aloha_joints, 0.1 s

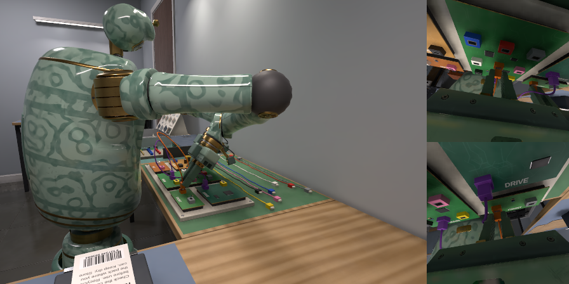R joints 106 39 -114 125 -88 92 49, 269 -148 857, -62 0 -79, 0 -100 0, 15. L joints 95 9 -98 92 -93 105 47, 335 -19 861, -62 0 -79, 0 -100 0, 15. Torso joints 236. Base. Camera 47 -824 1121, 41 89 -20, 91 -42 1
[1.661, 0.152, -1.705, 1.605, -1.619, 1.838, 0.819, 0.14, 1.855, 0.680, -1.982, 2.187, -1.541, 1.604, 0.853, 0.13, 0.236, 0.000, 0.000, 0.000]

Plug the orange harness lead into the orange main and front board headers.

[1.652, 0.151, -1.714, 1.606, -1.630, 1.824, 0.825, 0.00, 1.844, 0.679, -1.990, 2.188, -1.555, 1.588, 0.861, 0.00, 0.235, 0.000, 0.000, 0.000]
